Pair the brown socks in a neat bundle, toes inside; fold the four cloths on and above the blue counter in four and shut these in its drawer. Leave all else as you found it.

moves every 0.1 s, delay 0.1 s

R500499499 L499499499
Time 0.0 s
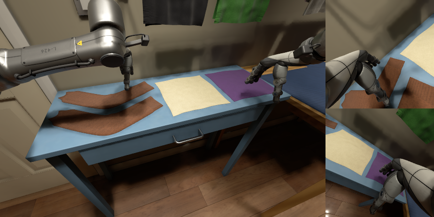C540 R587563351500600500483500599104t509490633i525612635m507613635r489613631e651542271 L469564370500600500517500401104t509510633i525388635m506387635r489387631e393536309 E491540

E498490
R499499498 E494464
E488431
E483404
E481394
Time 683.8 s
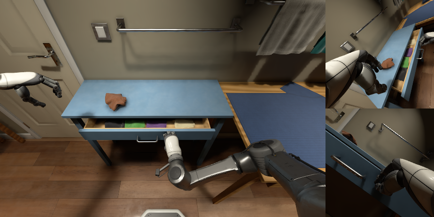C547 R508665348491572569490431571000t518546633i525557635m506552633r489555631e597616300 L391592347511599513438517424047t513481634i525418635m507418635r489417631e353520241 E500547

R500499513501501500500e496497506
R501500514501501500500e496498505
R501499514501501501500
R501499514501501501500
R501499513501501500500
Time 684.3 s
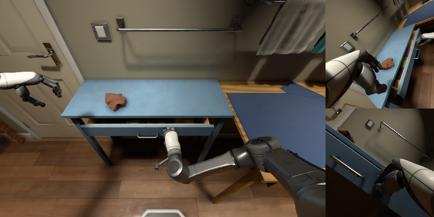C547 R508664355492571570492429570000t518546633i525557635m506552633r489555631e595614303 L391592347511599513438517424047t513481634i525418635m507418635r489417631e353520241 E500547

R501499513501501500500
R501499513501501500500
R501499512501501500500
R500499511e495496505
R500499510501501500500e495496505
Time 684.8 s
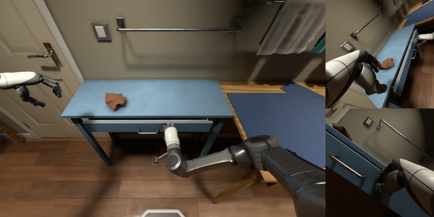C547 R508665361494570572493428569000t518546633i525557635m506552633r489555631e593613304 L391592347511599513438517424047t513481634i525418635m507418635r489417631e353520241 E500547

R501499509e496498504
R501500508501500501500e497499503
R501500507501500501500
R501499505
R501499502
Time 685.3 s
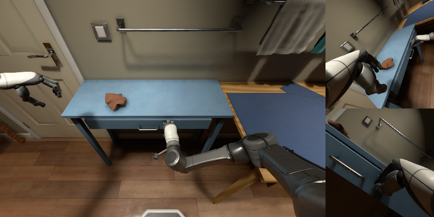C547 R508665366494568573494427568000t518546633i525557635m506554634r489555631e591612305 L391592347511599513438517424047t513481634i525418635m507418635r489417631e353520241 E500547

hold
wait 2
Rm500499500
R501499497t500501500m501500500r500501500 L501499498t500502500i500498500m500498500r500498500
R502499495t500498500i499500500m500503500r500503500 L501499497
R502498492499500500500t499493501i500504501m500507501r500507500 L502499496t500503500i500497500m500497500r500497500
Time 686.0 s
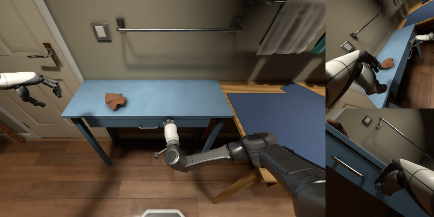C547 R508665366494568573494427568000t518545633i525557635m506554635r489555631e591612305 L391592347511599513438517424047t513481634i525418635m507417635r489417631e353520240 E500547

R503497489t499492501i500506501m500508501r500508500 L502500496
R504497487499499500500i500504500r500505500 L502500496501499500500t500502500i500498500m500498500r500498500
R504497485499499500500t499495500i500505499m500505500r500504500 L501501495
R504497484499499500500t500497500i500503500m500503500e506498499 L502501494t500502500i500497500m500498500r500497500
R504496484498499499500t499496500i500505500m500504500r500504500 L502501494500500499500t500502500r500498500
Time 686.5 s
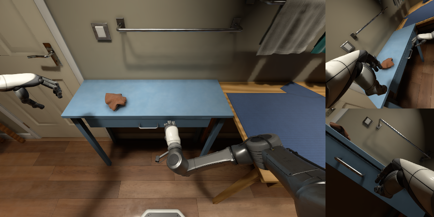C547 R509664361493570571494428569010t516537634i525562635m507563635r489564631e595613303 L391593346511598514438518423054t513484634i525414635m507414635r489414631e353520239 E500547

R504496485498499499500t500498500m500503500 L502501494501499499500t500503500i500497500m500497500r500497500
R504496486498499500500t499497500i500504500m500504500r500504500 L502501493
R505495486i500503500r500503500 L502501492t500503500i500498500m500497500r500498500
R505495486498499500500t499495500i500505500m500505500r500505500 L502501492r500498500
R505495486498498500500t499497500i500503500m500503500r500503500 L502502493501499499500t500503500i500498500m500498500r500498500
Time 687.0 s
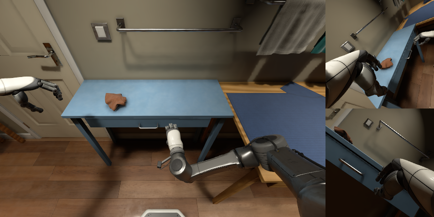C547 R511662353492572569492430571020t516533634i525569635m507569635r489569631e599612302 L391594343511598515439519423061t512487634i525411635m507410635r489410631e353521236 E500547

R505493487498498500500t499495500i500505500m500505500r500505500e508495500 L502502493i500498500m500498500r500498500
R506492486498499500500t500497500i500503500m500502500r500503500e509494500 L502502492t500502500i500497500m500498500r500497500
R507491486497499499500t499495500i500505500m500505500r500505500 L502502492500499500500t500502500m500498500
R507491485497498499500t500498500i500502500m500502500r500502500 L502502492t500503500i500497500m500497500r500497500
R507490485497498500500t499495500i500505500m500505500r500505500 L503502492501499499500
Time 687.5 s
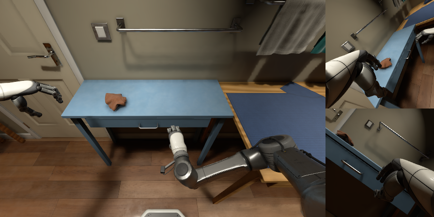C547 R513659346491575566489434574032t515526634i525575635m507575635r489576631e604610301 L392596339512598516440520422067t512491634i525407635m507407635r489406631e352522232 E500547

R507489485497499500500t500497500i500502500m500502500r500502500 L503502492t500502500i500498500m500498500r500498500
R508488486497499499500t499495500i500505500m500505500r500505500 L502502492t500502500i500498500m500498500r500498500
R508488486497498499500t500498500i500502500m500502500r500502500e510491501 L502501492501499500500t500503500i500497500m500497500r500497500
R507489486497498500500t499495500i500505500m500505500r500505500 L502501492r500498500
R507489487497499500500t500498500i500502500m500502500r500502500 L502502493t500503500i500498500m500498500r500498500
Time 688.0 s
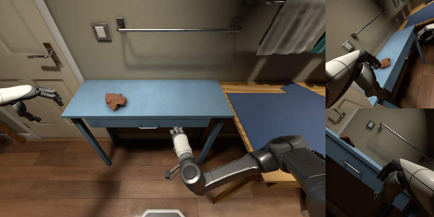C547 R517653338490579561486439578044t514521634i525581635m507581635r489581631e610607300 L393597336513598518442522422074t511494634i525404635m507404635r489403631e353523228 E500547

R507488487497499500500t499495500i500505500m500505500r500505500 L502502493m500498500r500498500
R507488488498499499500t500498500i500502500m500502500r500502500 L502501493501499499500t500503500i500497500m499497500r500497500
R507489488498499499500t499495500i500505500m500505500r500505500 L502501493
R507490489497499500500t500498500i500502500m500502500r500502500e508492500 L501501494t500503500i500497500m500498500r500498500
R507490489497499500500t499495500i500504500m500504500r500504500e508491501 L501501495m500498500
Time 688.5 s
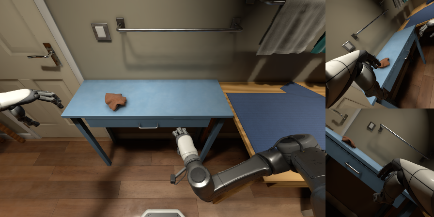C547 R520647332489582556484443580054t513516634i525586635m507586635r489587631e614604298 L393598333514597519443523421082t511498634i525400635m506400635r488399631e353523225 E500547

R506491490498499500500t500498500i500502500m500502500r500502500 L502501495t500502500i500498500m500497500r500497500
R505492492498499499500t499495500i500505500m500505500r500505500 L502501495500499500500m500498500r500498500
R504492493t500498500i500502500m500502500r500502500 L502500496t500502500i500497500m500498500r500497500
R504493494499499500500t499496500i500504500m500504500r500504500 L501499496
R503495496499499500500t499493500i500506500m500506500r500506500 L501499497501500500500
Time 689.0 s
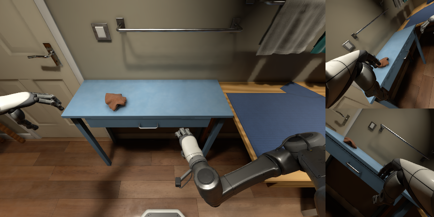C547 R523643327489584553482446582065t512510634i525592635m507592635r489592631e618601298 L393599331514597519444523421088t510501634i525397635m506397635r488396632e353524223 E500547

Rt498491500i500509500m500510500r500510500 Lt500501500m500499500
R501499499t498490500i500510500m500510500r500510500
hold
hold
hold
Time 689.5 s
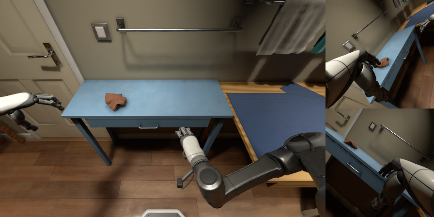C547 R523642326489585552481447583089t510498634i525604636m507603635r489604631e619600298 L393600330514597520444524421091t510503634i525395635m506395635r488395632e353524222 E500547

hold
hold
hold
hold
hold
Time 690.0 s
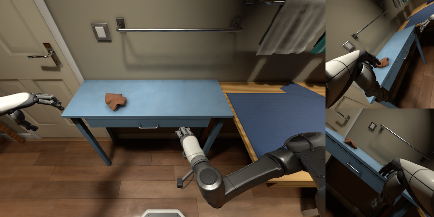C547 R523642326489585552481447583091t510497634i525604636m507604635r489605631e619600298 L393600330514597520444524421091t510503634i525395635m506395635r488395632e353524222 E500547

hold
hold
hold
hold
hold
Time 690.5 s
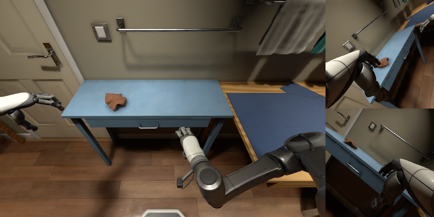C547 R523642326489585552481447583091t510497634i525604636m507604635r489605631e619600298 L393600330514597520444524421091t510503634i525395635m506395635r488395632e353524222 E500547

done
